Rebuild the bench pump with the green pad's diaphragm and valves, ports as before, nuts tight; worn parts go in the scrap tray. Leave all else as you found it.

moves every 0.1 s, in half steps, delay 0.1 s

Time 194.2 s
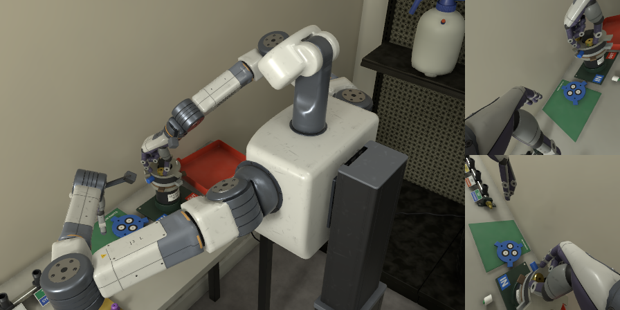C537 R443760577500600500401500517022t520519625i515568625m506544574r490540566l479539560e532685617 L408757521500600500543500410096t515512623i521394624m504394625r487393622l472396602e426702417

R533502480t498504499
R506498464t501501500
R504498455t502499500i500496500e478498490
R508500459i501492499e485496492
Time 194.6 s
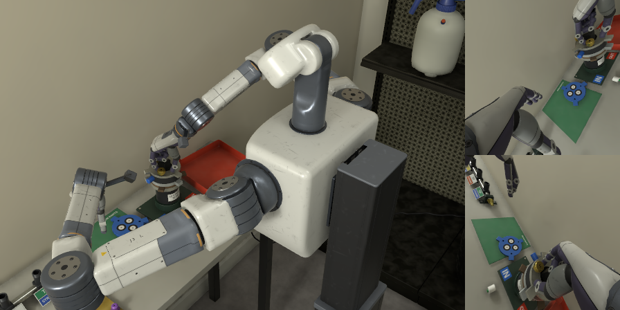C537 R448761576500600500401500517018t513526624i514575626m506544574r490540566l479539560e536686619 L408757522500600500543500410096t515512623i521394624m504394625r487393622l472396602e426702417

R470502486500500500500t501499500i501489499e470500483 Le500502500
R431502511i501492499e455502475
R450496521i500499500
R501504523i499502500
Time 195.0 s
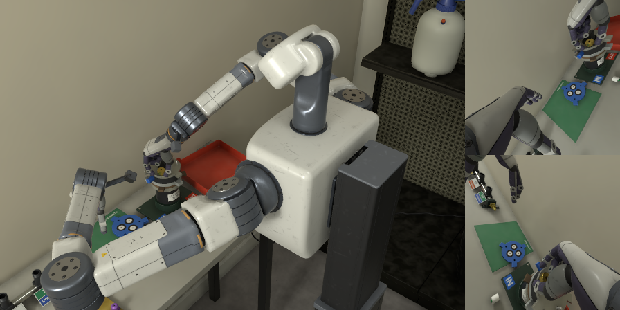C537 R442760572499600500401499517015t515525624i516566625m506544574r490540566l479539560e529685615 L408756522500600500543500410096t515512623i521394624m504394625r487393622l472396602e426702417

R516500534
R513502544t495502500
R531502531t492504499
R549502508t492509499
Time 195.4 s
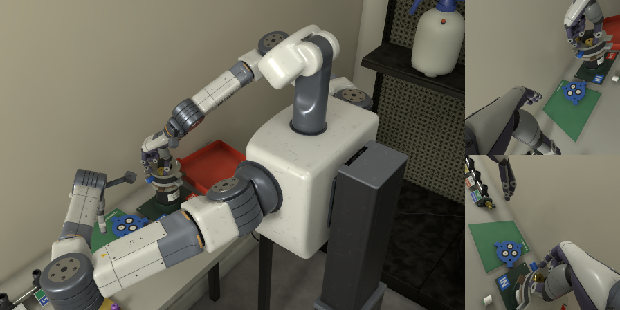C537 R442760577500600500401500517022t520519625i515568625m506544574r490540566l479539560e532686617 L408757521500600500543500410096t515512623i521394624m504394625r487393622l472396602e426702417

R533502480t498504499
R506500464t501500500e488496495
R504500455
R508500459i502492499
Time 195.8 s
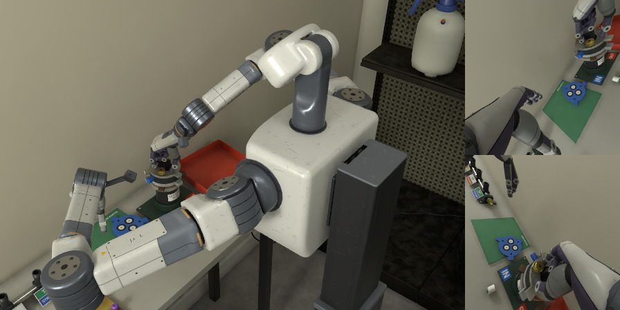C537 R448760576499600500402499517018t513527624i514575626m506544574r490540566l479539560e536686619 L408757522500600500543500410096t515512623i521394624m504394625r487393622l472396602e426702417

R470500483i502489499
R430500510i501491499
R453500522i500498500
R499500524i499502500
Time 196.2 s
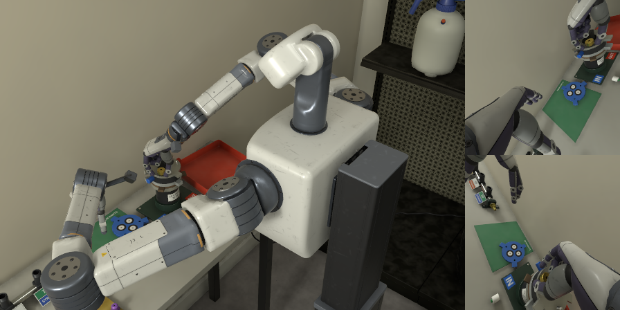C537 R442760572500600500401500517014t514526624i516566625m506544574r490540566l479539560e529686615 L409757522500600500543500410096t515512623i521394624m504394625r487393622l472396602e426702417

R520498527e524490513
R522500529
R519500516t493503499
R514502498t495505499
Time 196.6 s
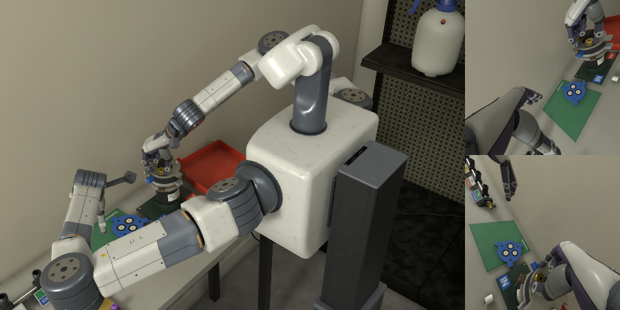C537 R443760576500600500401500517019t518522625i515568625m506544574r490540566l479539560e532685617 L408757521500600500543500410096t515512623i521394624m504394625r487393622l472396602e426702417

hold
R502500493t501501500
Rt502499500
hold
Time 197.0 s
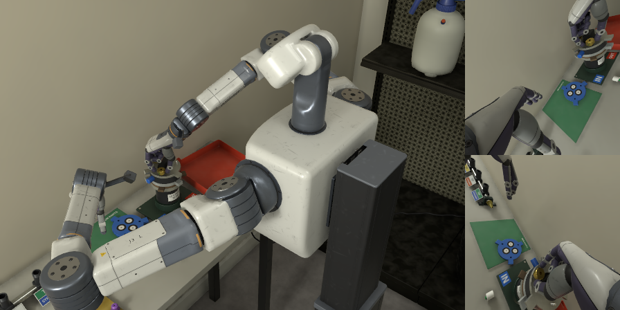C537 R445761576500600500401500517015t513526624i515568625m506544574r490540566l479539560e534685618 L408757522500600500543500410096t515512623i521394624m504394625r487393622l472396602e426702417

R503500500
R510500494
R520500486
R525500476
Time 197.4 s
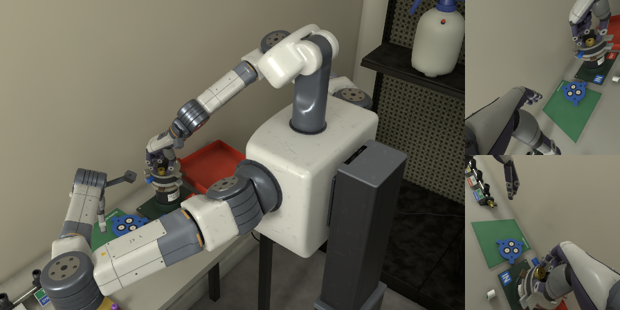C537 R446760575500600500401500517016t515525624i515568625m506544574r490540566l479539560e534685618 L408757522500600500543500410096t515512623i521394624m504394625r487393622l472396602e426702417

R518500472
R473502489i501493499
R428502511i500493499e455496475
R452500520i500498500
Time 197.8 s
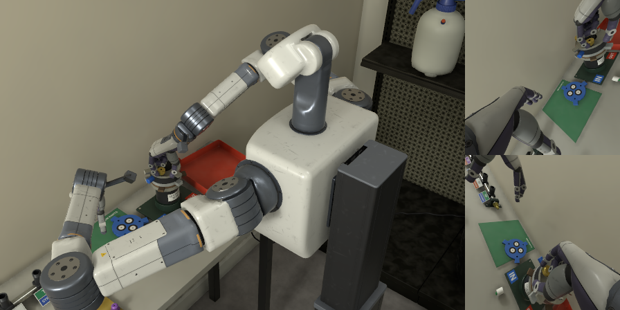C537 R446760571499600500401499517017t515525624i515569625m506544574r490540566l479539560e532686617 L408757522500600500543500410096t515512623i521394624m504394625r487393622l472396602e426702417

R498500523
R516498534i500501500
R515500542t495502500
R533500533t491504500
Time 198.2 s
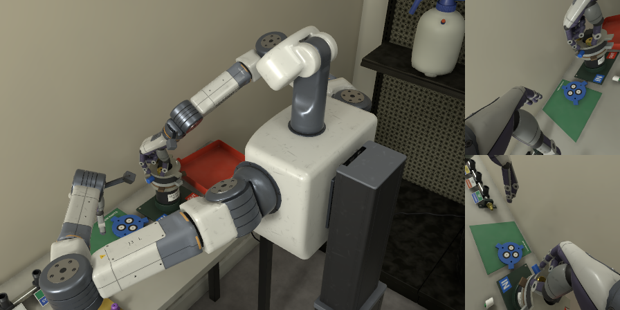C537 R441760574500600500401500517018t522522624i515568625m506544574r490540566l479539560e531686616 L408757521500600500543500410096t515512623i521394624m504394625r487393622l472396602e426703417

R549502508t491508499
R532502478t498503499
R506498464t501500500e488498495
R505498456t502499500e478494490
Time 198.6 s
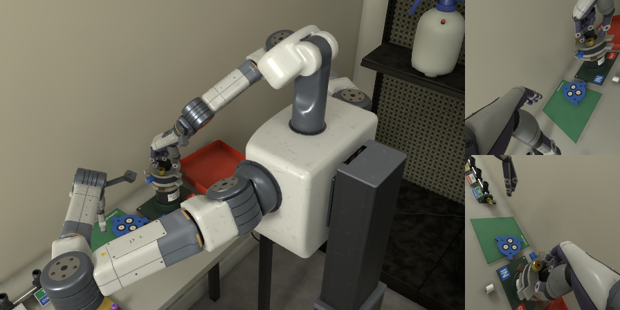C537 R449760578499600500402499518016t512526624i515571625m506544574r490540566l479539560e537686620 L408757522500600500543500410096t515512623i521394624m504394625r487393622l472396602e426703417

R509502461i501492499e488502495
R471502485i501490499e471504485
R430502510t501500500i500492499e455500475
R450498521i500498500
